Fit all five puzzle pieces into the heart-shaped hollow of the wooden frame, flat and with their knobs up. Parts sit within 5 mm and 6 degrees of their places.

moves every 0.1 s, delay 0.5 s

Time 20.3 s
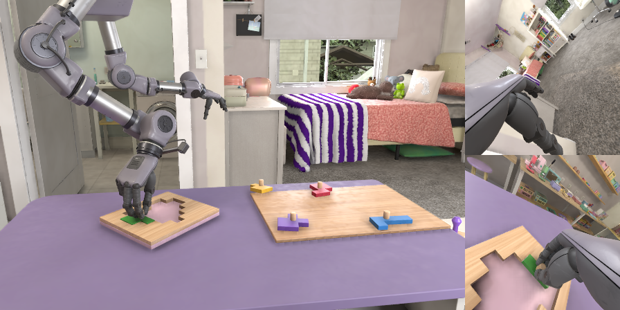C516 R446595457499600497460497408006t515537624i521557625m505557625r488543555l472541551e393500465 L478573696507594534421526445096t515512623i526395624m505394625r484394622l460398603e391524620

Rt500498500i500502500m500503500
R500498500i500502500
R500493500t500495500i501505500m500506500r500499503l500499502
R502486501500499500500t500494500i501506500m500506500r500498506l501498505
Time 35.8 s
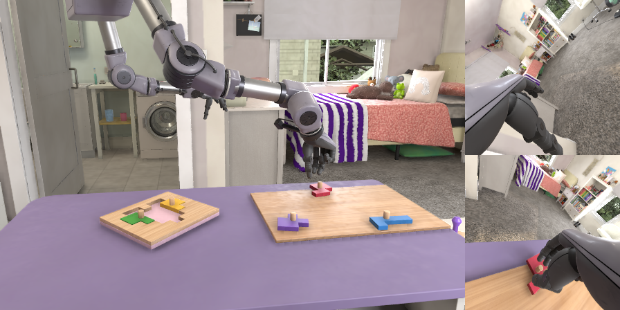C516 R561586507499600501563500578025t515527625i522567625m505567625r489540566l473538559e472509482 L478573696507594534421526445096t515512623i526395624m505394625r484394622l460398603e391524620

R500500500
hold
R500501500t500503500i500498500m500499501
R500506500t500507500i499495500m500496501
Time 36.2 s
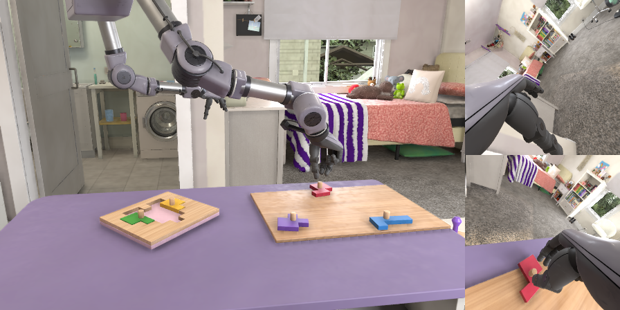C516 R565587508500600501567499574025t515527625i522567625m505567625r489540566l473538559e476509487 L478573696507594534421526445096t515512623i526395624m505394625r484394622l460398603e391524620

R500512500i499494500m500495500
R500514500499501500500t500506500i499494500m500494500
R500514500t500504500i499494500m500494500
R500511501t500504498i500498499m500498499
R500507500t501511497i500495498m500496498r500500498l500500498
R500504500t500502500i500498500m500499500r500500501l500499500
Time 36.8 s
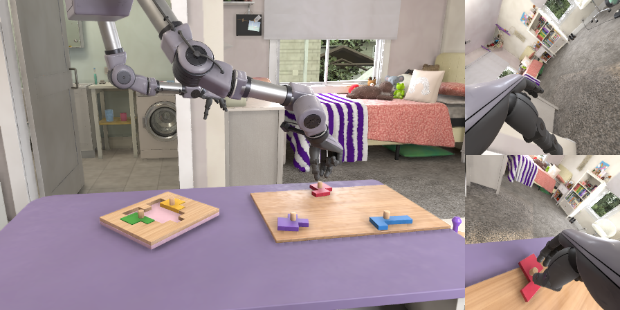C516 R565588508500600500567499574021t515529625i522566626m505566626r489540566l473538559e476509488 L478573696507594534421526445096t515512623i526395624m505394625r484394622l460398603e391524620

R500503500t500504499i500496499m500498499r500500501
Rt501511496i499492498m500495498r500500499l500500499
Rt502517493i499490496m500493496r500500497l500500497
Rt502514495i499492497m500495498
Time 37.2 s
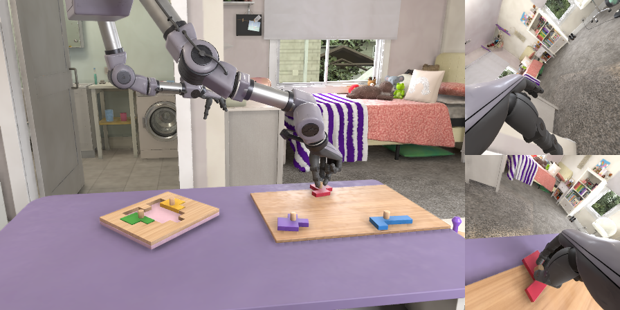C516 R565594508500600500567500574009t515535625i522559626m505559625r489540566l473538559e479508492 L478573696507594534421526445096t515512623i526395624m505394625r484394622l460398603e391524620

Rt502511497i499493498r500500497l500500498
R500499500t502510497m500496499r500500497l500500498
R500495500t502509497i499494498l500500498
R499490499m500497499r500500497l500500498
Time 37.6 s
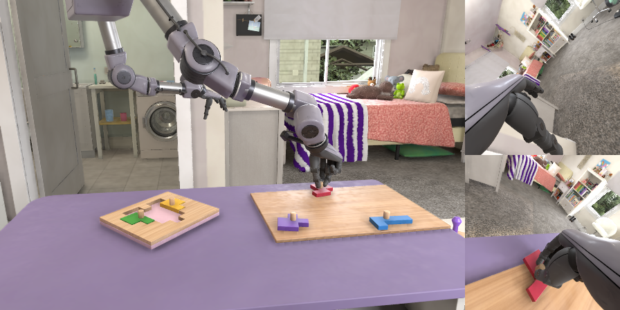C516 R566595508500600500567500574006t515536624i521559625m505558624r489540565l473537558e480508493 L478573696507594534421526445096t515512623i526395624m505394625r484394622l460398603e391524620

R495484497500503500500l500501498
R490479496500507500500
R482481495500512500500t501510497r500501498l500501498
R477486494500515500500t501511496i499493497m500496498
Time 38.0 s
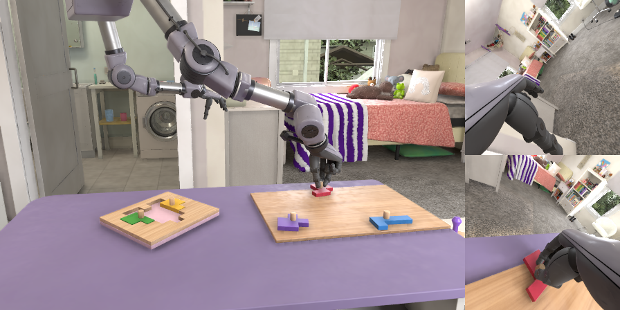C516 R565595508500600500567500574006t515536624i521559626m505557624r489540561l473537555e480508493 L478573696507594534421526445096t515512623i526395624m505394625r484394622l460398603e391524620

R474491493500517500500t501513496i499492497m500495498r500501498l500501499
R473494493501518500500r500501499l500501499
R472496493501519500500r500501499l500501499
R472498492500519500500r500502499l500501499
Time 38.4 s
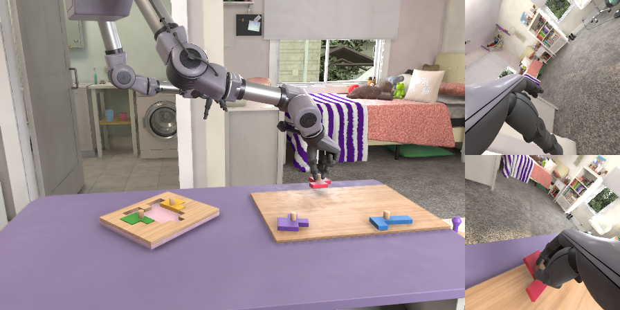C516 R563587507500600499572500569006t515536624i521559625m505557625r489540559l473538553e473510486 L478573696507594534421526445096t515512623i526395624m505394625r484394622l460398603e391524620

R472499492500519500500
R471500492500519500500
R471501492500519500500
R472501492500519500500
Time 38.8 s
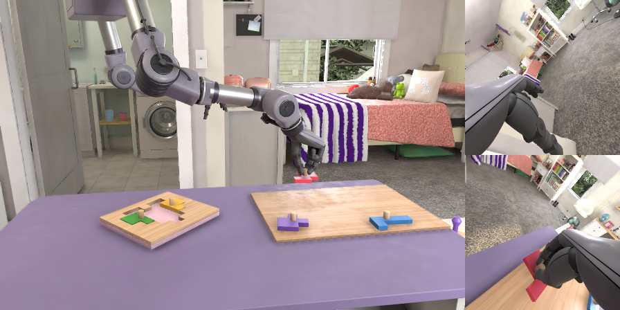C516 R551584504500600499588500548006t515537624i521558625m505557625r488542557l473539551e456514476 L478573696507594534421526445096t515512623i526395624m505394625r484394622l460398603e391524620

R472501492500519500500
R472500492500519500500
R472500492500519500500
R472500492500519501500
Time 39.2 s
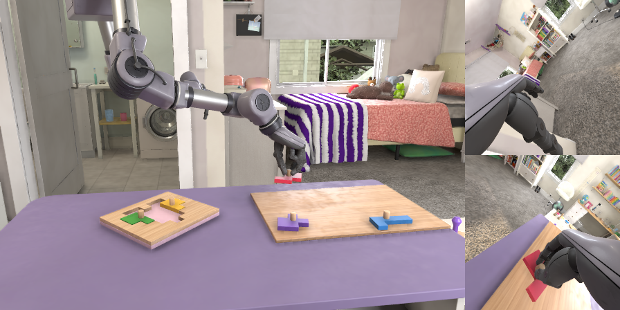C516 R539583500500600499598500522006t515537624i521559625m505557625r488543556l472540551e441515472 L478573696507594534421526445096t515512623i526395624m505394625r484394622l460398603e391524620

R472501492500519501500
R472500492500519500500
R472501492500519500500
R472501492500519500500t502511496i499493498m500496498
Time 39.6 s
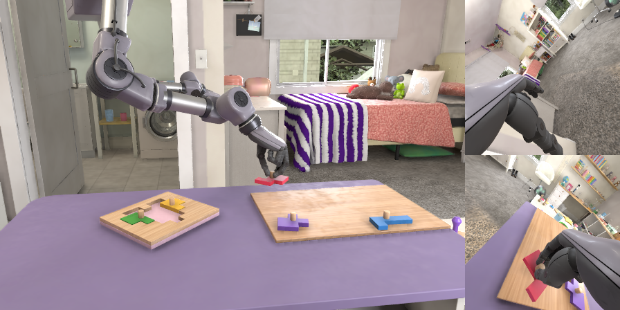C516 R527583497500600499600500493006t515537624i521559625m505557625r488543556l472540551e429515471 L478573696507594534421526445096t515512623i526395624m505394625r484394622l460398603e391524620

R472500492500519500500t502512496m500495498
R472500492500518500500t502508497i499494498m500497498
R472500492500518501500
R473500492500519501500
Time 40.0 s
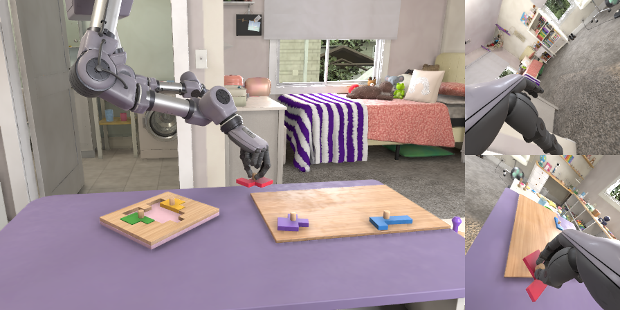C516 R514583493500600499594500465006t515537624i521559625m505557625r488543556l472540551e419514472 L478573696507594534421526445096t515512623i526395624m505394625r484394622l460398603e391524620

R472500492500519500500t501510497m500497499
R472501492500518500500t501509497
R471500492500519501500
R472500492499519501500
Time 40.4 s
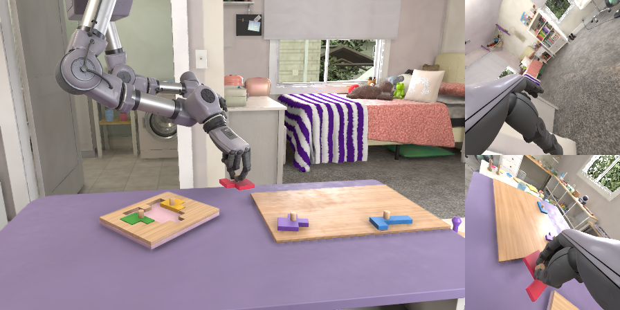C516 R502583489500600500580500440006t515536624i521559625m505557624r488543556l472540551e410513474 L478573696507594534421526445096t515512623i526395624m505394625r484394622l460398603e391524620

R472500492499519500500t501510497
R472500492500519500500t501509498
R471500492500519501500
R472500492500518501500
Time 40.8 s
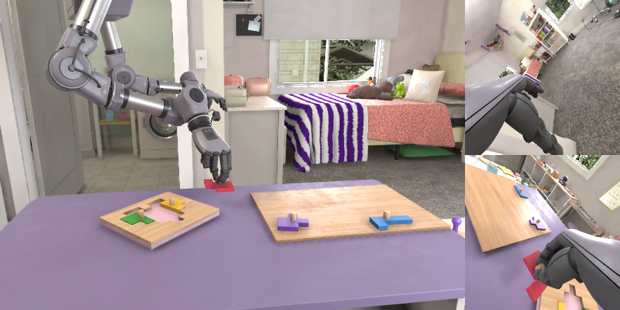C516 R491583486500600500563500422006t515536624i521559625m505557624r488543556l472540551e402512477 L478573696507594534421526445096t515512623i526395624m505394625r484394622l460398603e391524620

R473501492500518500500
R472501492500519500500
R472501492500519500500
R472501492500519501500
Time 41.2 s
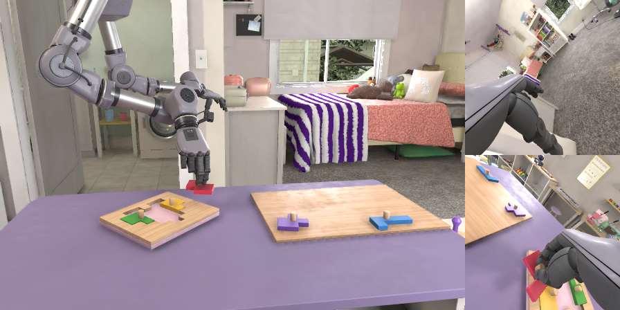C516 R477583482499600500535500406006t515536624i521559625m505557624r488543556l472540551e396510479 L478573696507594534421526445096t515512623i526395624m505394625r484394622l460398603e391524620

R475501492500516501500
R480501494500513500500
R485501496500510500500
R489501497500508501500
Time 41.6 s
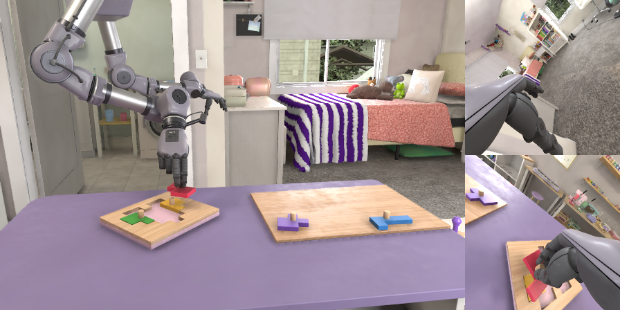C516 R465583479500600501508501400006t515536624i521559625m505557624r488543556l472540551e391508480 L478573696507594534421526445096t515512623i526395624m505394625r484394622l460398603e391524620

R493500498500505501500
R497500499
R499500500500501500500
R500500500
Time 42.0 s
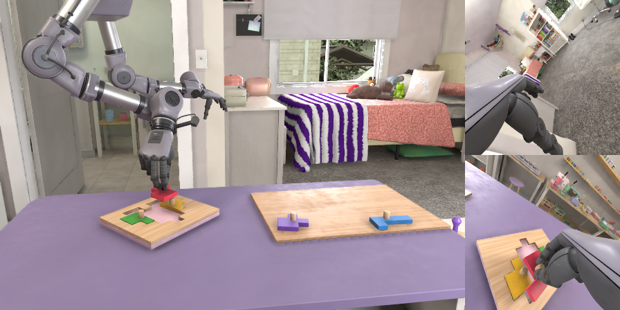C516 R455584476500600501485501401006t515536624i521559625m505557624r488543556l472540551e387505479 L478573696507594534421526445096t515512623i526395624m505394625r484394622l460398603e391524620

hold
hold
R500505500499499500500
R499510500498498500500
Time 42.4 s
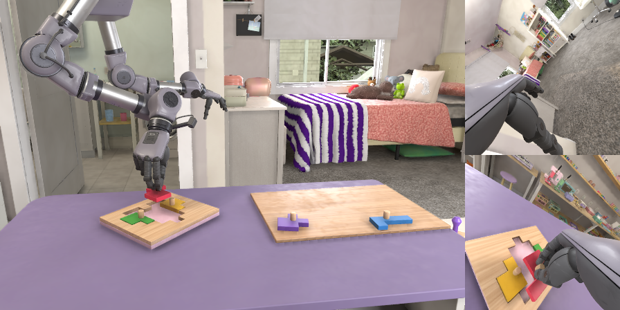C516 R453584475499600501479501402006t515536624i521559625m505557624r488543556l472540551e387504478 L478573696507594534421526445096t515512623i526395624m505394625r484394622l460398603e391524620

R499513501
R500513500
R500511499
R500508500
R500507501
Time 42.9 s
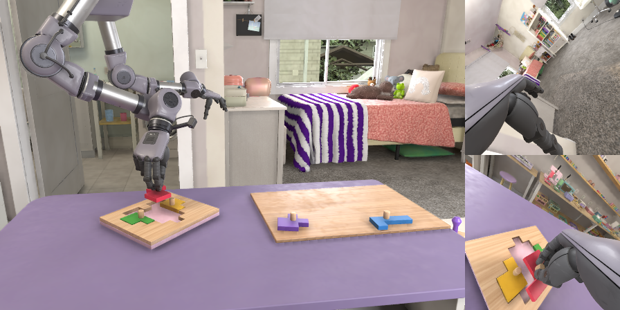C516 R453585475499600500479500402006t515536624i521559625m505557624r488543556l472540551e387504478 L478573696507594534421526445096t515512623i526395624m505394625r484394622l460398603e391524620

R500507500
R500506500
R500505501
R499505501
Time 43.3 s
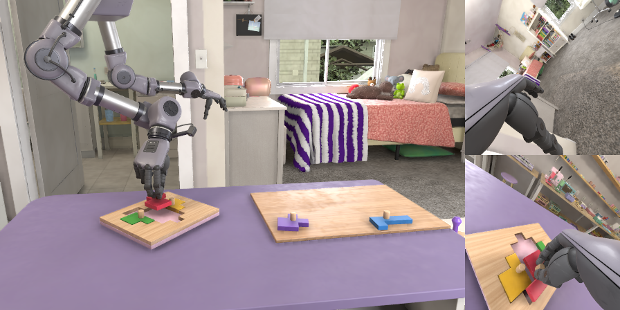C516 R453590475499600499480499402006t515536624i521559625m505557624r488543556l472540551e388506481 L478573696507594534421526445096t515512623i526395624m505394625r484394622l460398603e391524620

R499505500
hold
Rt502510497
Rt502511496i499493498m500496498
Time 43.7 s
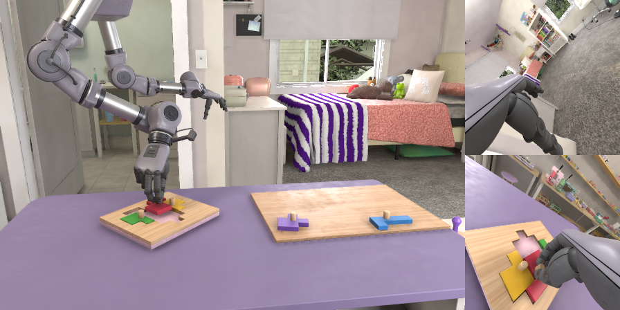C516 R453593475499600499480499402006t515536624i521559625m505557624r488543556l472540551e389507482 L478573696507594534421526445096t515512623i526395624m505394625r484394622l460398603e391524620

Rt502513495m500495498
Rt502510497i500494498m500496499
Rt501503499i500498499m500499499
R500500500500501500500t500499500i500501500m500501500
hold
Rt500499500i500501500m500501500
Rt500499500i500501500m500502500
Rt500498500i500503500m500503500
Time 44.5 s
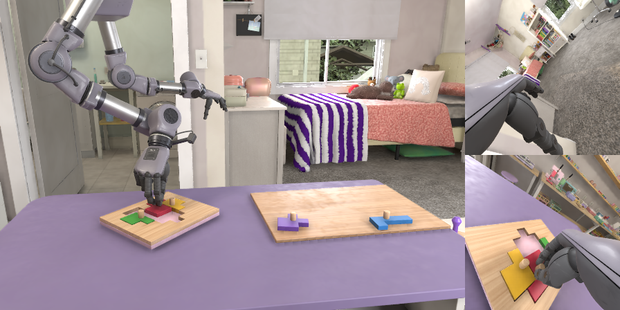C516 R452595475499600499480499402006t515536624i521558625m505557624r488543556l472540551e389507482 L478573696507594534421526445096t515512623i526395624m505394625r484394622l460398603e391524620

R500499500i500502500
R500495500t500495500i500505500m500505500r500499502l500499501
R501489499500499500500t500493500i501506500m500506501r500499505l500499504
R503481499500498500500i500505500r500499505
R507477498500496500500m500503501r500499505l500499505
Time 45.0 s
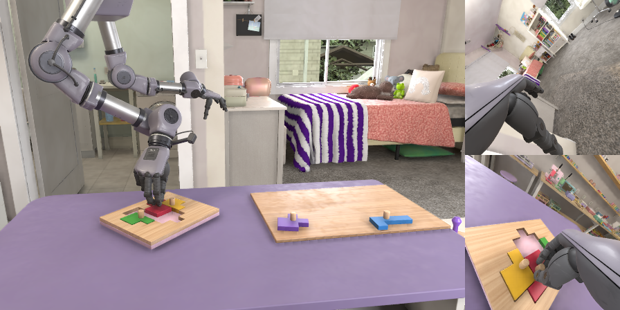C516 R452595475499600499479499402011t515534624i522560625m505559624r488543556l472540551e389508482 L478573696507594534421526445096t515512623i526395624m505394625r484394622l460398603e391524620

R519483495500492500500t500499500r500499505l500499505
R532492492500487500500m500501500r500499504
R541497491500483500500r500499503
R544499490500482500500r500499502l500500501
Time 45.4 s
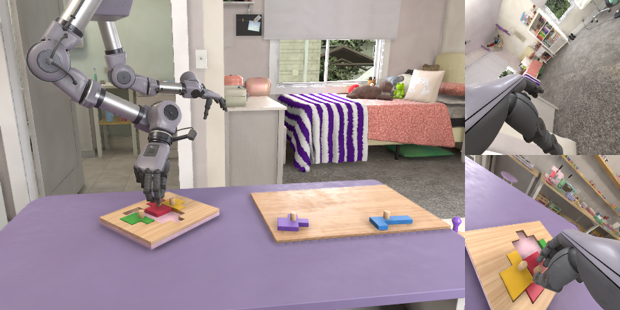C516 R452592475499600499480499402020t515530624i522565625m505564624r488542558l473539552e388507482 L478573696507594534421526445096t515512623i526395624m505394625r484394622l460398603e391524620

R544500490500481500500
R545500490500481500500
R545500490500482499500
R545500490500481499500
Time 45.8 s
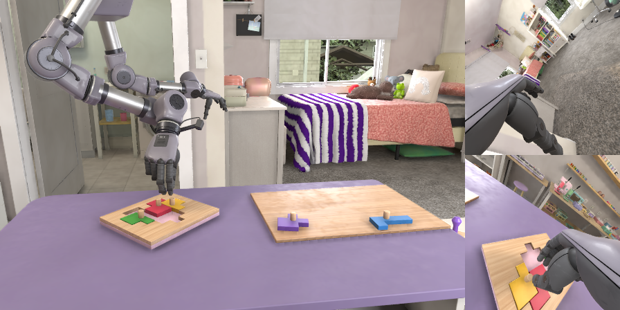C516 R463585473499600499495499400026t515526624i522568625m505567625r489541565l473538558e391506476 L478573696507594534421526445096t515512623i526395624m505394625r484394622l460398603e391524620

R545500489500481500500
R544500489500482500500
R545499490501481499500
R543499490501482499500
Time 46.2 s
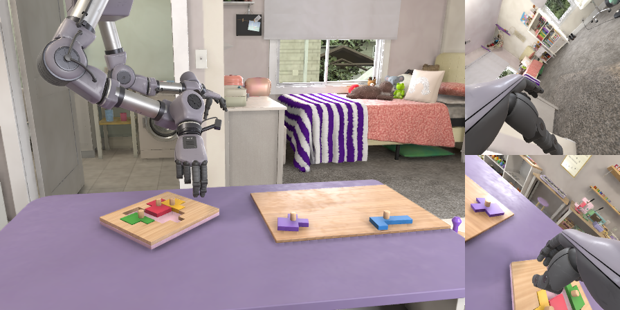C516 R479585469499600499519499402026t515526624i522568625m505567625r489540566l473538559e403507468 L478573696507594534421526445096t515512623i526395624m505394625r484394622l460398603e391524620

R544500490500482500500
R544500490500482500500
R544499490500481499500
R544499489500481499500
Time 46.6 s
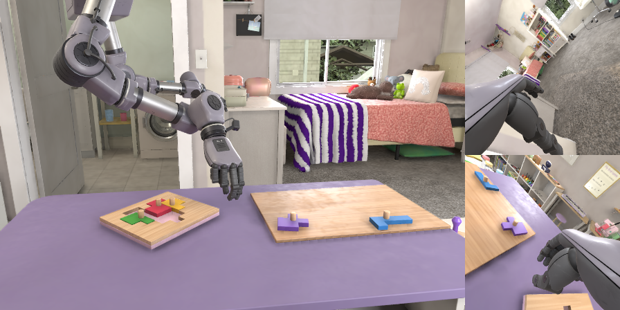C516 R502585464499600499549499413026t515526624i522568625m505567625r489540566l473538559e416506461 L478573696507594534421526445096t515512623i526395624m505394625r484394622l460398603e391524620

R544500489500481500500
R545500490500482500500
R545501490500482499500
R544501490500482499500
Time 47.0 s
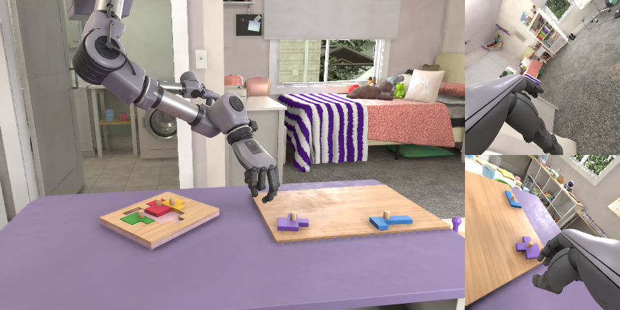C516 R521585460499600500571500430026t515526624i522568625m505567625r489540566l473538559e429504456 L479573696507594534421526445096t515512623i526395624m505394625r484394622l460398603e391524620

R538503491500484500500
R532504493500486500500
R524504495500489500500
R517503496500493500500
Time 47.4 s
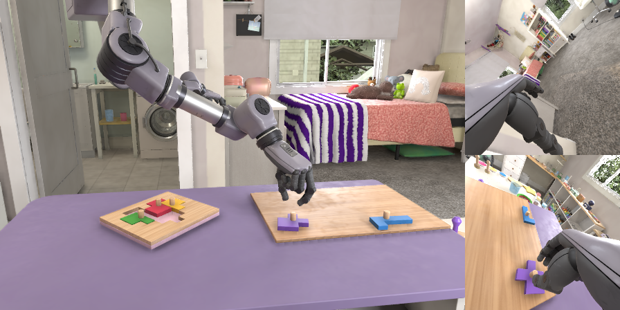C516 R540585455499600500588500452026t515526624i522568625m505567625r489540566l473538559e442504456 L478573696507594534421526445096t515512623i526395624m505394625r484394622l460398603e391524620

R510502497499496500500
R505501499499498499500
R502501500500499500500
hold
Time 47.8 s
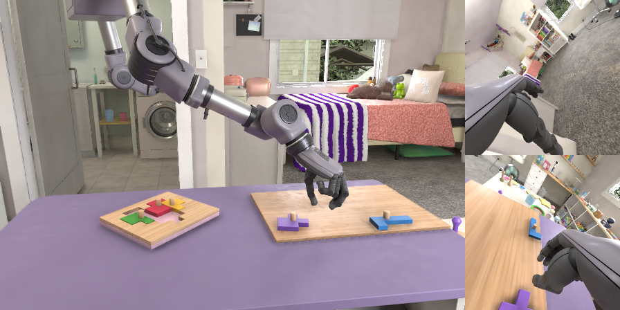C516 R555586452500600500596500472026t515526624i522568625m505567625r489540566l473538559e456505462 L478573696507594534421526445096t515512623i526395624m505394625r484394622l460398603e391524620

hold
hold
B499499501
B496493506
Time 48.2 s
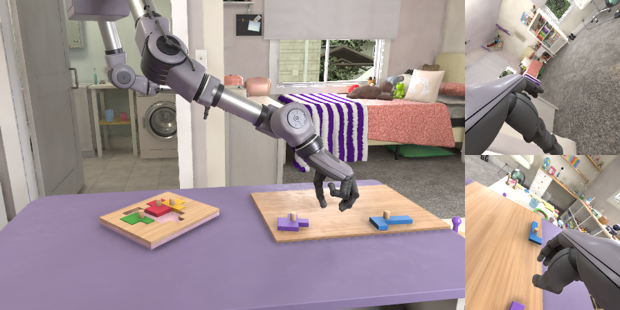C516 R560587451500600500598500479026t515526624i522568625m505567625r489540566l473538559e462505466 L478573696507594534421526445096t515512623i526395624m505394625r484394622l460398603e391524620

B491483516
B485471528
B479460538
B475452546
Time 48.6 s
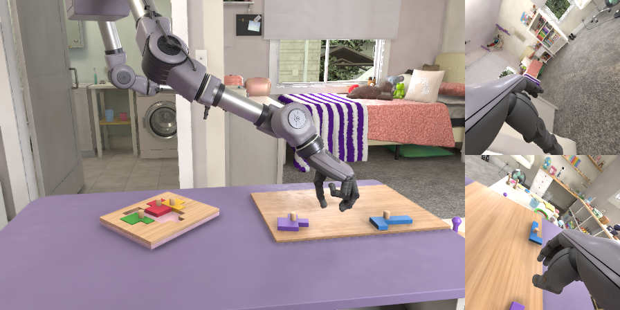C516 R560587451500600500598500479026t515526624i522568625m505567625r489540566l473538559e463505466 L478573696507594534421526445096t515512623i526395624m505394625r484394622l460398603e391524620

B473447551
B472445553
B473445552
B475449548
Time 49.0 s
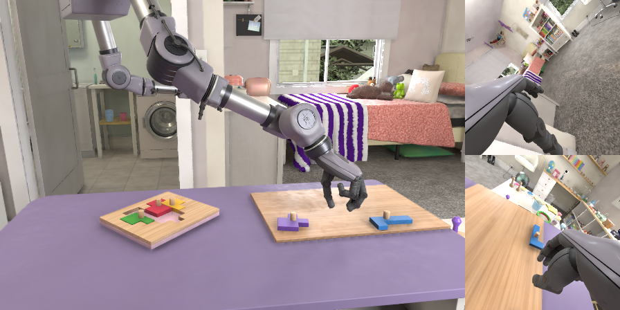C516 R565588451500600500599500484026t515526624i522568625m505567625r489540566l473538559e467505462 L472573693506594534423526442096t515512623i526395624m505394625r484394622l460398603e388524612

B478456542
B482466533
B487477523
B494489511
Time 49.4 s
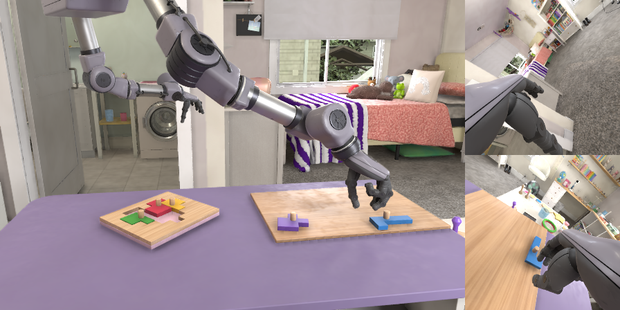C516 R581587452500600500600500500026t515526624i522568625m505567625r489540566l473538559e481505448 L450573675500594535434526430096t515512623i526395624m505394625r484394622l460398603e381524585

hold
hold
hold
hold
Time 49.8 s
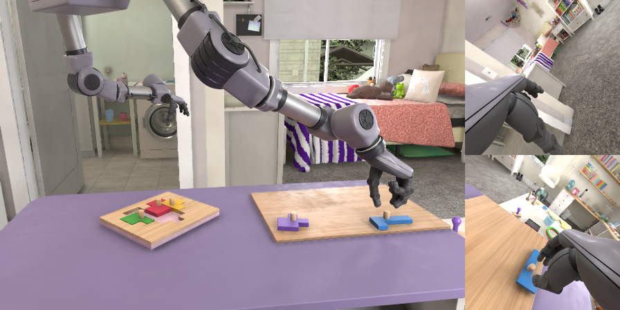C516 R593587454499600500599501512026t515526624i522568625m505567625r489540566l473538559e495505438 L437573660496594535443526422096t515512623i526395624m505394625r484394622l460398603e378524561

hold
hold
R500504502t500502500i500497500m500498500
R500508503t500506500i499494500m500495500
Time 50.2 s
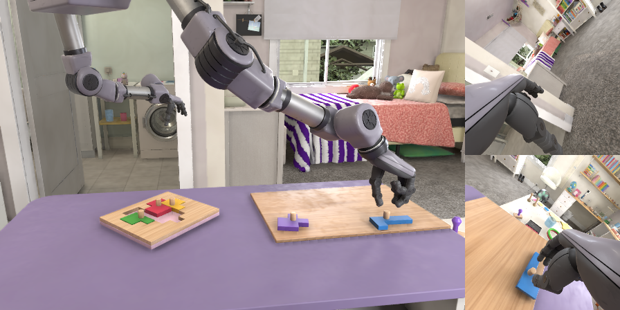C516 R594587455500600500599500513026t515526624i522568625m505567625r489540566l473538559e497505437 L435573659496594535444526422096t515512623i526395624m505394625r484394622l460398603e378524558

R500511503t500506500
R500511502500500499500i499495500m500495500
R500511501t500504500i500495500m500495500
R500511501t500504500m500495500
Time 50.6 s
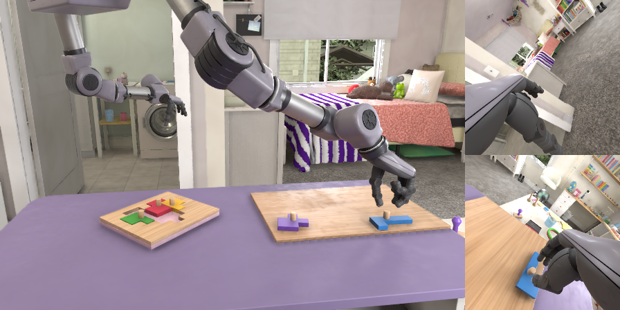C516 R594587455500600500599500513026t515526624i522568625m505567625r489540566l473538559e497505437 L435573659496594535444526422096t515512623i526395624m505394625r484394622l460398603e378524558

R500508500t500501500i500499500m500499500
R500505500t501506498i500496498m500497498r500500499
Rt501512496i500494498m500495497r500500497l500500497
R500501500t501514495i499493497m500494497
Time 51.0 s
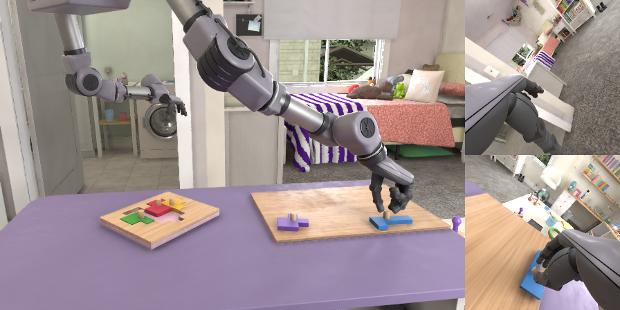C516 R594591456500600500599500513015t515532624i522562625m505562625r489540566l473538559e498507441 L435573659496594535444526422096t515512623i526395624m505394625r484394622l460398603e378524558

Rr500500497
Ri499493498m500494498r500500497l500500498
Rt502511496l500500498
R500495500t501510497i500494498m500495498r500500497l500500498
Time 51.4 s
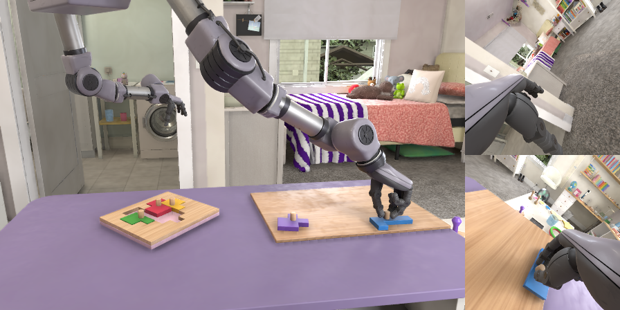C516 R594595456500600500599500513008t515535624i521558625m505558625r489540566l473538559e499508445 L435573659496594535444526422096t515512623i526395624m505394625r484394622l460398603e378524558

R499489500t501509497i500495498m500496498r500501497l500501498
R494482499500501500500l500501498
R486478499500502500500t501508498m500497499r500501497l500501498
R472479498500503500500t501509498r500501498l500501498
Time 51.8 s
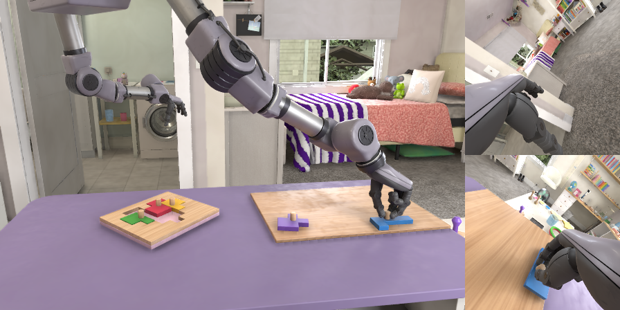C516 R594595456500600500599500513006t515536623i521557625m505558624r489540561l473538556e499508446 L435573659496594535444526422096t515512623i526395624m505394625r484394622l460398603e378524558

R460484498500505500500t501510497m500496498r500501498
R450491498500506500500t502512496i500494498m500495498r500501499l500501499
R446496498501507501500r500501499
R443499498501507501500
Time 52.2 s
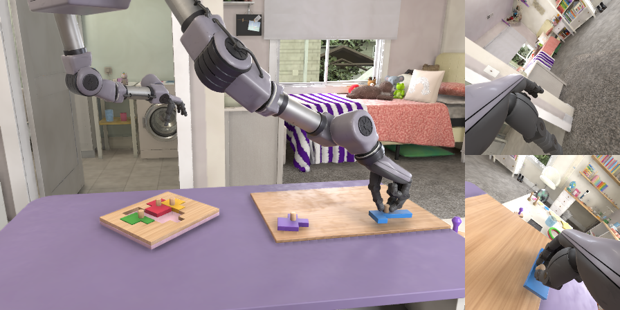C516 R593591456500600500599500512006t515536624i521557625m505558624r488541558l473539553e497507440 L435573659496594535444526422096t515512623i526395624m505394625r484394622l460398603e378524558

R442500497500507500500t501511496
R443501497500507500500
R444501497500507501500
R445501497500507501500
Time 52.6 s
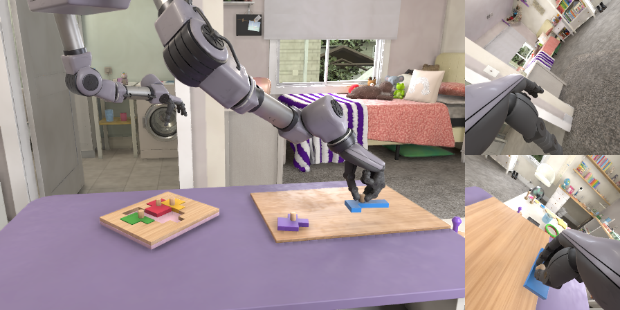C516 R578584455501600499600499506006t515536624i521557625m505558625r488542556l472540551e485502421 L435573659496594535444526422096t515512623i526395624m505394625r484394622l460398603e378524558

R444501498500507501500
R444501498500506501500
R445501498501506501500
R444501497500507500500
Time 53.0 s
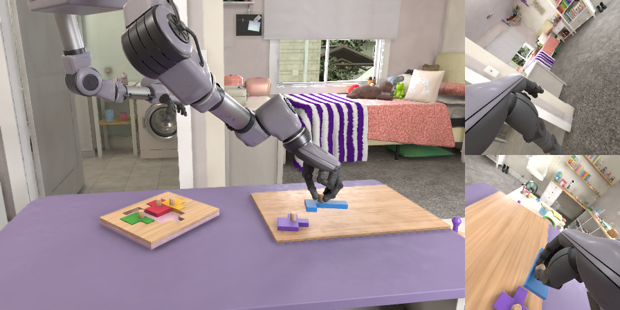C516 R550583454501600499600499493006t515536624i521558625m505558625r488543556l472540551e471498410 L435573659496594535444526422096t515512623i526395624m505394625r484394622l460398603e378524558

R446501497500507500500
R451502498500506501500
R460502498500505501500
R470502499500504500500
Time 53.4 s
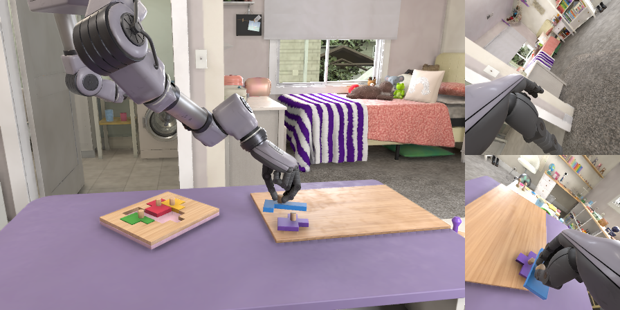C516 R526583453500600499599499483006t515536624i521558625m505558625r488543556l472540551e453497406 L435573659496594535444526422096t515512623i526395624m505394625r484394622l460398603e378524558

R479502499
R487502499500501501500
R493501499
hold
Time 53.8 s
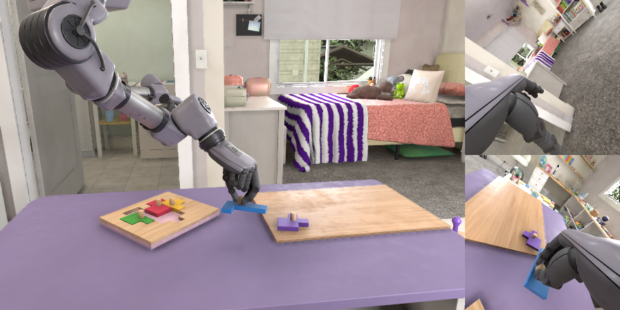C516 R504584452500600499597499474006t515536624i521558625m505558625r488543556l472540551e430495409 L435573659496594535444526422096t515512623i526395624m505394625r484394622l460398603e378524558

hold
hold
B500504496
B501514487
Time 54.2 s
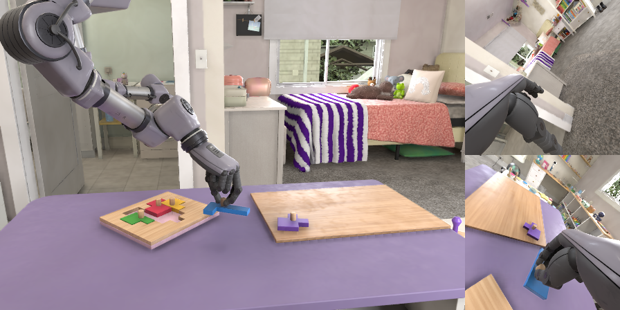C516 R495584451500600499596500471006t515536624i521558625m505558625r488543556l472540551e420494412 L435573659496594535444526422096t515512623i526395624m505394625r484394622l460398603e378524558

B503527473
B504541460
B505551450
B506558443
B507561440
